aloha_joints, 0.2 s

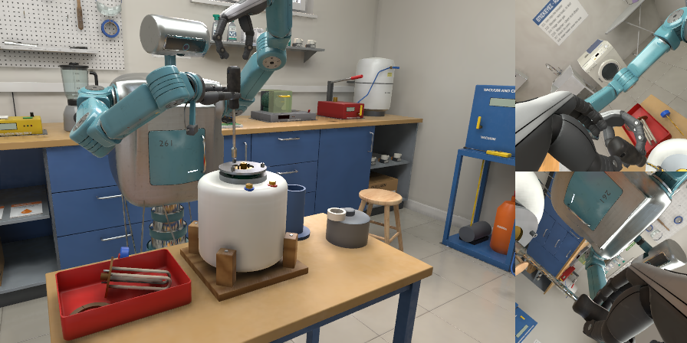R joints 87 12 -41 58 142 -97 -150, 507 16 1193, 0 100 -3, -100 0 0, 23, tips 15 26 124, 21 62 126, 4 65 125. L joints 133 6 -74 37 126 -101 -39, 507 24 1292, 0 0 -100, 0 100 0, 44, tips 15 -18 124, 21 -76 125, 4 -76 125. Torso joints 246. Base. Camera 1330 -409 1243, -82 51 -26, 52 85 3
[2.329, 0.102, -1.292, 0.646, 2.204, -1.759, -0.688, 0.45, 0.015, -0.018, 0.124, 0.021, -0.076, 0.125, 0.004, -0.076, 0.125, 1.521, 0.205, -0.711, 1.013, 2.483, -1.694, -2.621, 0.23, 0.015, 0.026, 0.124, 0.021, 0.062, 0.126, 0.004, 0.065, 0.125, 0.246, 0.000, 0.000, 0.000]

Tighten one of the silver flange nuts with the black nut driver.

[2.330, 0.098, -1.293, 0.640, 2.203, -1.762, -0.689, 0.46, 0.015, -0.017, 0.124, 0.021, -0.076, 0.125, 0.004, -0.076, 0.125, 1.520, 0.209, -0.712, 1.020, 2.482, -1.690, -2.617, 0.08, 0.018, 0.055, 0.114, 0.020, 0.043, 0.118, 0.005, 0.056, 0.122, 0.246, 0.000, 0.000, 0.000]
